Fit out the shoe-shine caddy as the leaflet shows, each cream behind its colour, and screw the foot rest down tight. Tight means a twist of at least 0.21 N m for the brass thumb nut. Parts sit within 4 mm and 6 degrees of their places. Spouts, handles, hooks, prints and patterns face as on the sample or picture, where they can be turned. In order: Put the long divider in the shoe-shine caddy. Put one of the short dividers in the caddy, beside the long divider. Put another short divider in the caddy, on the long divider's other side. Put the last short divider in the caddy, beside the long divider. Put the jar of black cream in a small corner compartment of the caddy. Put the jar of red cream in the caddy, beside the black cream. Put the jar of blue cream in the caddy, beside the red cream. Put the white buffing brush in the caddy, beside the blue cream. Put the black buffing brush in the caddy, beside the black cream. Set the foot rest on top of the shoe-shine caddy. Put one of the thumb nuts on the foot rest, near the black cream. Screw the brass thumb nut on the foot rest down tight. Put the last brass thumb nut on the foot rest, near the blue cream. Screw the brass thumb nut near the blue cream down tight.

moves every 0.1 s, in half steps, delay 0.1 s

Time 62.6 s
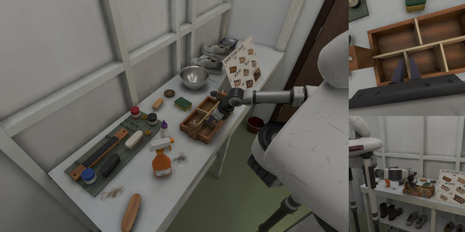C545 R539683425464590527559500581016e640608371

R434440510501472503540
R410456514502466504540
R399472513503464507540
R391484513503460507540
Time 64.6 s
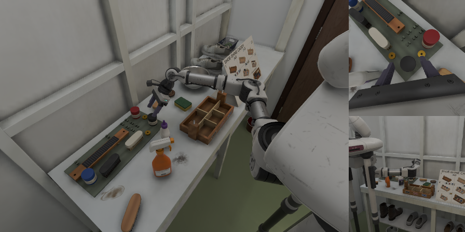C545 R462674434448582478460500592068e577628412

hold
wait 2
R497512498
R496526495
R494536494
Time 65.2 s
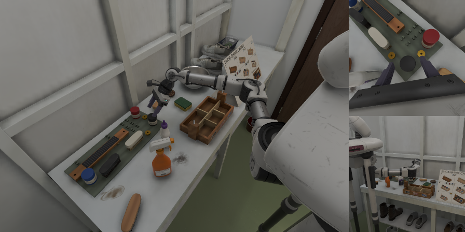C545 R462675434447582478461499592068e577628412

R495538497
R497536498
R499532497
R498528499
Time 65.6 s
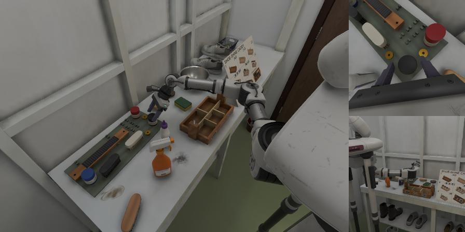C545 R461683433447582478461500592068e576632412

R500522500
R500512500
hold
hold
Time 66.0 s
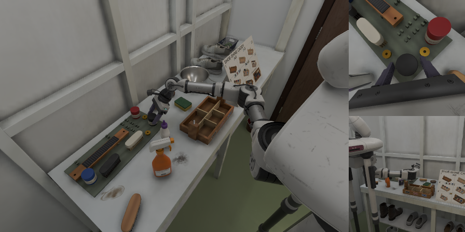C545 R461687433447582478461499592068e576634412

R500500500500500500460
R500500500500500500460
R500500500500500500460
hold
R500500500500500500460
R500500500500500500460
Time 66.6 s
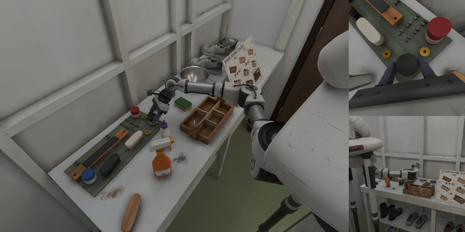C545 R461687433447582478461499592051e576634412

R500500500500500500490
R500500500500500500490
R500500500500500500490
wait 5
R500484500
R502464501
R504438500500504500500
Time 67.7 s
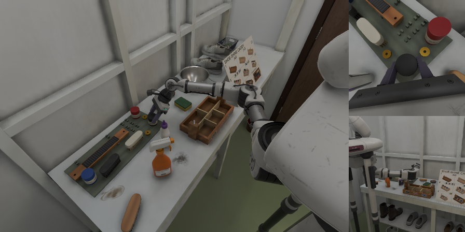C545 R461686433447582478461500592050e576634412

R510422499500508500500
R528414494500514500500
R548416488500518500500
R569426482500522500500
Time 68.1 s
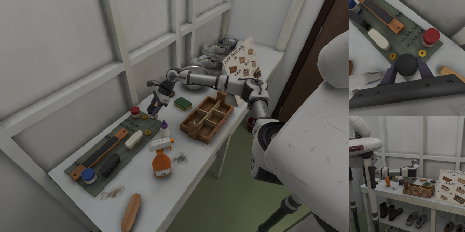C545 R463674433447582480464499593050e581625412

R582440479500524500500
R589452476500526500500
R594464475498526499500
R597472475497526501500
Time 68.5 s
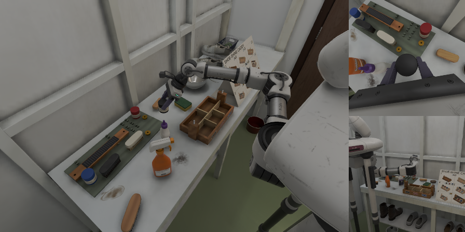C545 R478659429444582490481499598050e600615405

R600476474499526502500
R600482474500526500500
R600488474500526500500
R602498475498526499500
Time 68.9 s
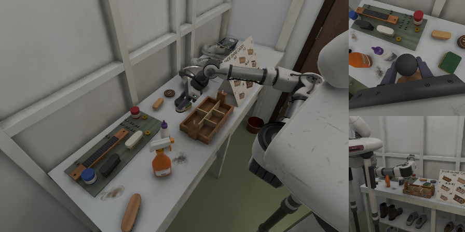C545 R499653423443582501501499600050e621610392

R600508474498526499500
R594528475500524500500
R582544479500522500500
R559558486500518500500
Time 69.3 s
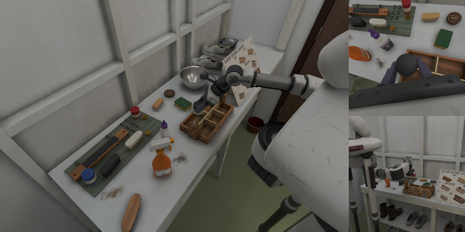C545 R523655417445582513523499597050e639609373

R537566491501516498500
R519558496498512499500
R508542498498508499500
R503526499
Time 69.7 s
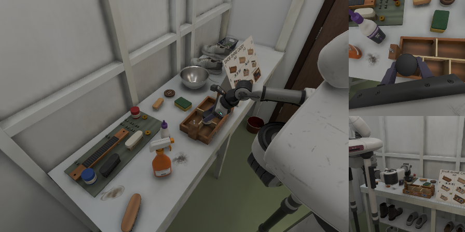C545 R532668415447582520534499594050e645613363

R501516498
hold
R500502500
hold
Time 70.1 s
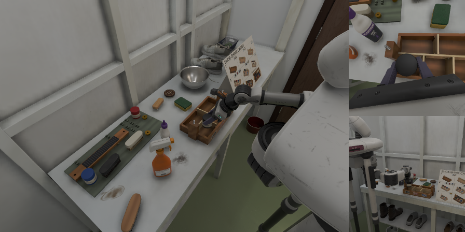C545 R533672415448583520536500593050e645614363

hold
hold
R499514502
R499532502
R499544502
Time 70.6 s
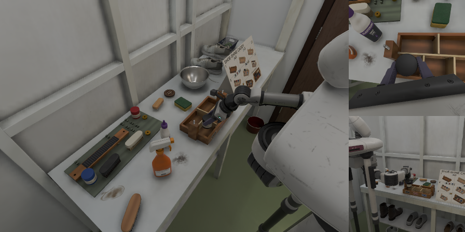C545 R533674415448583520535499594050e645615364

R499548502
R499542502
R500534500
R501528498
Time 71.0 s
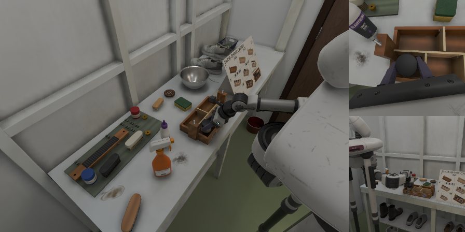C545 R532684415448583520536500593050e645620365

R500520500
R500510500
hold
hold
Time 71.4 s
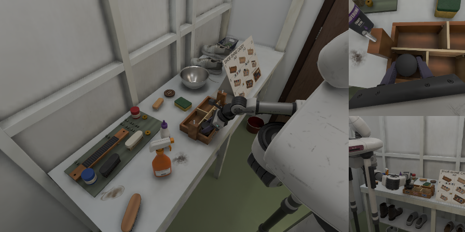C545 R533688415448583520536499593050e644622366

R500500500
R500500500500498500510
R500500500500498500508
hold
hold
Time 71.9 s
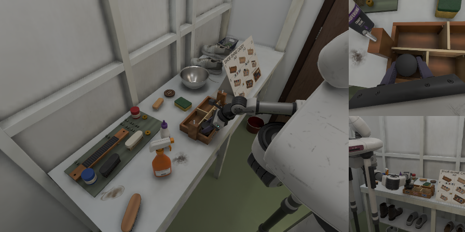C545 R533688415447583520535499594050e644622366

hold
hold
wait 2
R500482500
R500462500
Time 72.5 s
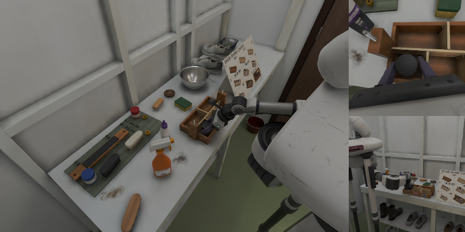C545 R533688415447583520535499594058e644622366

R496438502
R492422505
R478414508501500498500
R464416512499500497500
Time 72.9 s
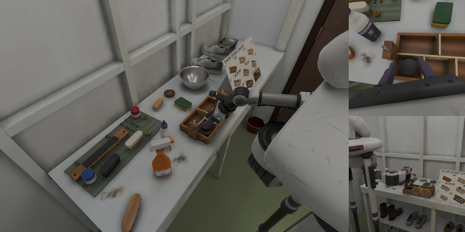C545 R531673416448583520535499594058e644616365

R444428521499498497500
R426440526499498497510
R414456530499498497500
R405468534498498499500
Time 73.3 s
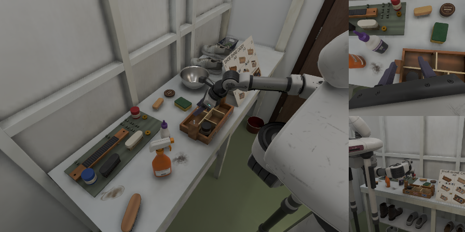C545 R518658420449584519534499594058e635606376

R399480535497498498500
R399488535498498496500
R399496535500498496500
R399502535
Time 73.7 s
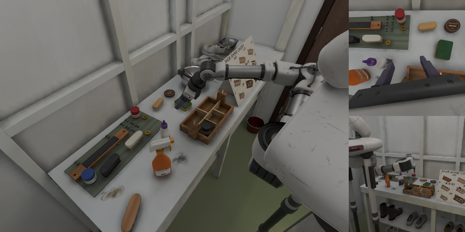C545 R496654428451586517532500595068e616600394

R399508535499498497500
R401512536499498497500
R401516536499498497500
R401518536499498497500
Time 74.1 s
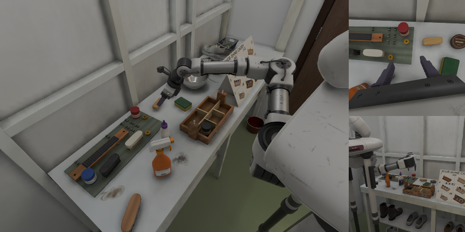C545 R477655434453587516531500595068e594600405

R401520536500498496500
R401524536
R404530535501500498500
R406536535499500497500
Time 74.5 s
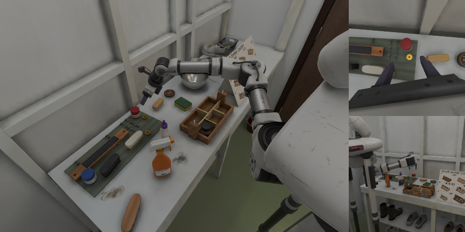C545 R453660442455588514529499596068e570604411

R421546530499498497500
R440552523501498498500
R466550516
R485542509
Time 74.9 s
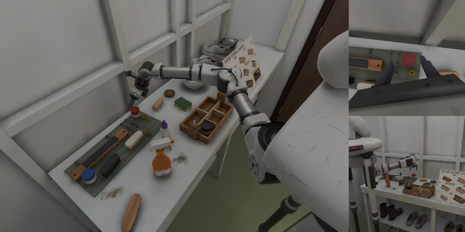C545 R438667447456589513528500596068e550612411

R495528504
R501518503
R502510501501500498500
hold
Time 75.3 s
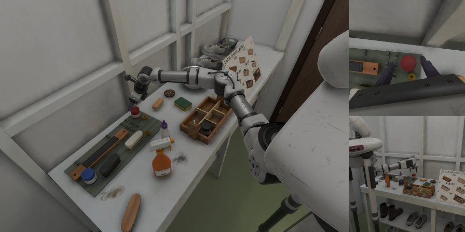C545 R436674448456589514528499596068e547615411

R500500500500500500500
hold
hold
R500518500
R500536500
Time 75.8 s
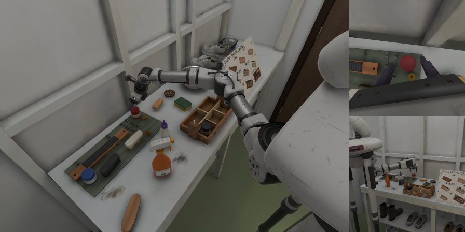C545 R436674448456589514528499596068e547616411

R498544499
R498542499
R500536500
R500530500
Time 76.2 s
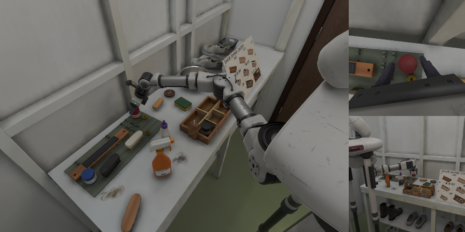C545 R435681448456589514528499596068e546620411

R498518499
hold
R500500500
R500498500500500500460
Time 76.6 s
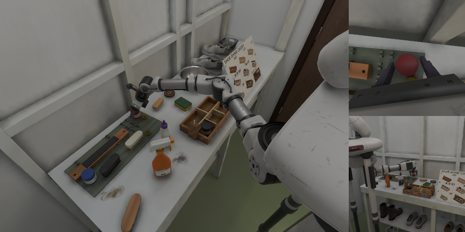C545 R435687448456589514528499596068e546622411

R500500500500500500460
R500500500500500500460
hold
hold
R500500500500500500460
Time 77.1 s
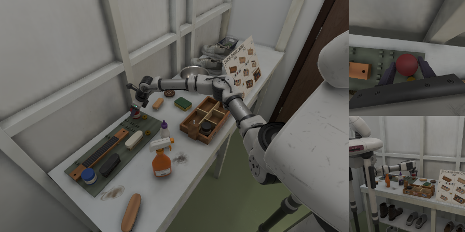C545 R435687448456589514528499596051e546622411

R500500500500500500490
R500500500500500500490
R500500500500500500490
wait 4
R500482500
R502462501
R507440500500502500500
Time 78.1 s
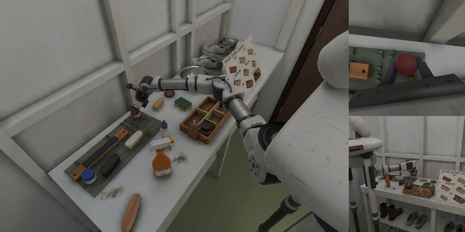C545 R435686448456589514528499596050e546621411

R517428499
R544430495500504500500
R570442491499508502500
R590458489500508500500
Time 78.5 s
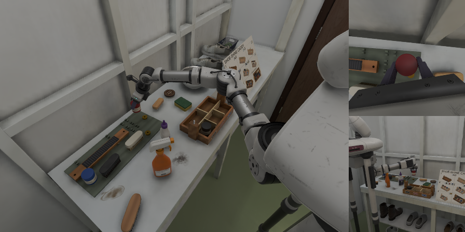C545 R440672448457589515530499595050e552613411

R599470487498508499500
R604482486498508499500
R607490485498510499500
R608494484500510500500
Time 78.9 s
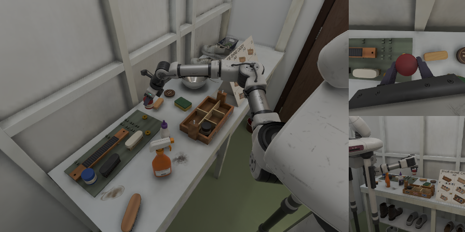C545 R460665445458589517536499593050e573606411

R608496484500510500500
R607498485498510499500
R606498487498510499500
R607498485500510500500
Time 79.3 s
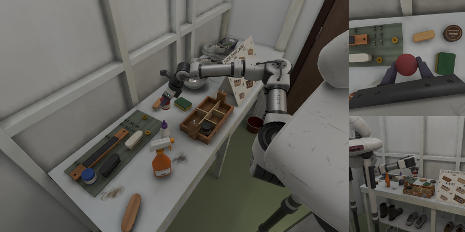C545 R483665442459589521543499590050e594601405

R609498487500510500500
R607498485500510500500
R607498485498510499500
R607498485498508499500
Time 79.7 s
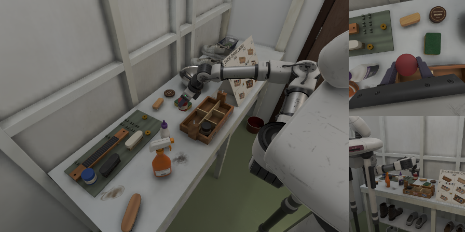C545 R506664439461589524550499587050e614599395

R606498487500508500500
R606500487500508500500
R604502486500508500500
R592510486500508500500
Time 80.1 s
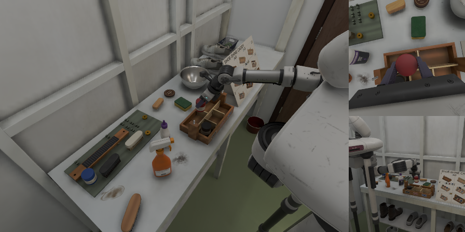C545 R529664436463589526555499583050e631599379

R579520489498506499500
R552528493498504499500
R527528498
R510524499
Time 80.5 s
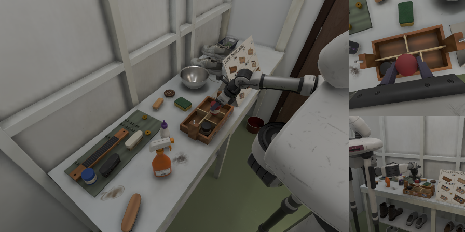C545 R546668434464589527559499581050e641602366

R503516499
R500508500
hold
hold
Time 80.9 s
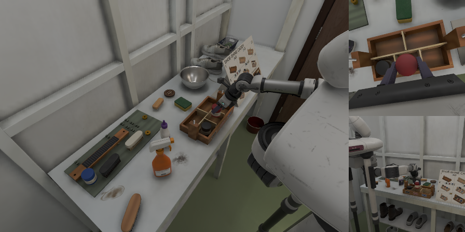C545 R547672434464589527559499581050e642604366

hold
hold
R498514499500502500500
R497532501
R497544501
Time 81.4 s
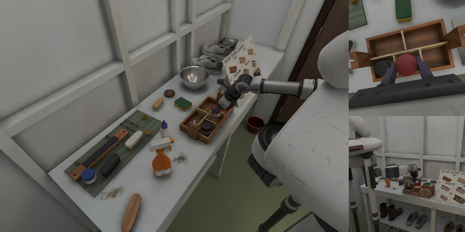C545 R547674433465589527560499580050e641604367

R500548500
R500544500
R500536500
R500526500
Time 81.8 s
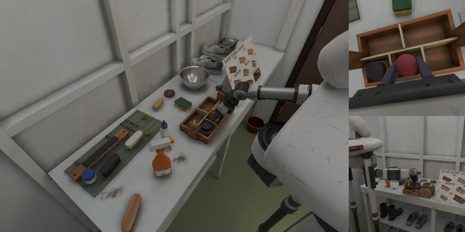C545 R547683434464589527560499580050e641609369

R500520500
R500510500
hold
hold
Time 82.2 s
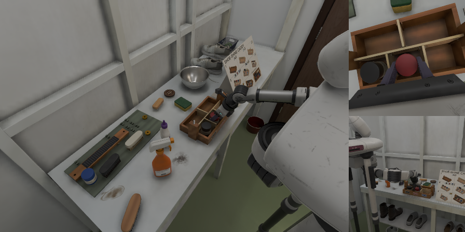C545 R547687434464589528560499580050e641611370

R500502500500500500510
R500502500500500500508
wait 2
R500500500
hold
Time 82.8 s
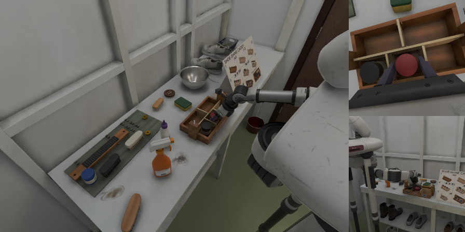C545 R547688434465589527560499580058e641611370

hold
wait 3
R500482500
R498460499
R493436496500494500500
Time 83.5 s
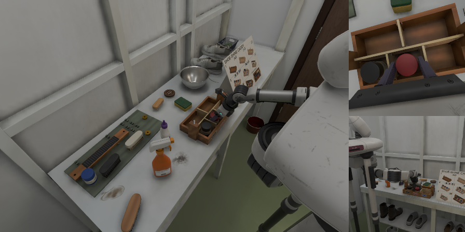C545 R547686434464589527560499580058e641610369

R485422490500490500500
R467416481502486501500
R447420471501482503500
R431430463501480503500
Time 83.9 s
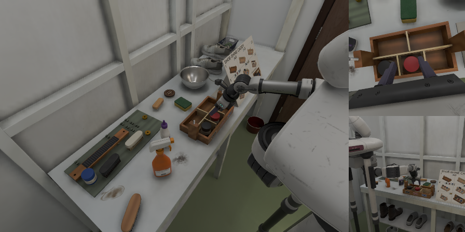C545 R544673432463589526556499583058e640603368

R418440457501478503500
R411452450501478503500
R406462447501478503510
R403472447501476503500
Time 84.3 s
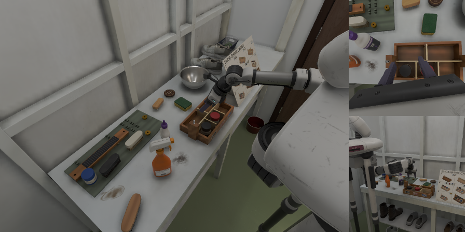C545 R529658424458588521543499590058e634597374

R401478446501474503500
R403482444501474503500
R403484444501474503500
R403488444500474504500
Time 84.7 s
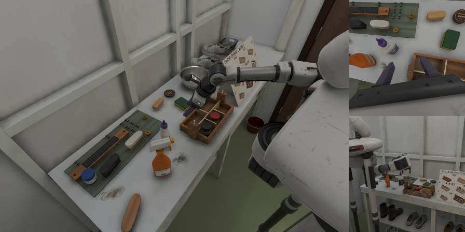C545 R506652410453588512523499597068e622594386

R401492443498474503500
R401494443499474502500
R403496444501474503500
R403498444500474504500
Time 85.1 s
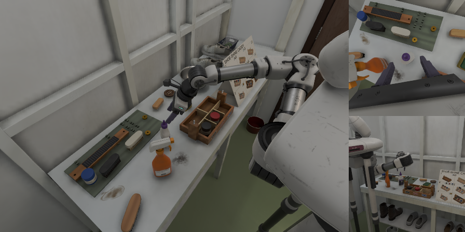C545 R484650398451587502504500600068e604593398

R403498444500472504500
R403500444500472504500
R404500443500474504500
R404502443501474503500
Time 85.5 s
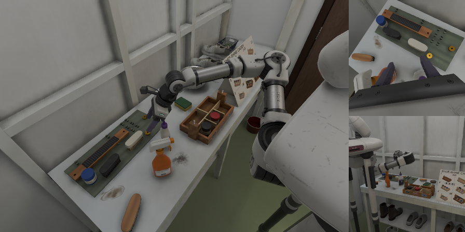C545 R463650386449586492484500599068e583594406

R403504444501474503500
R403506444498474503500
R404508443498476503500
R405512444500476504500
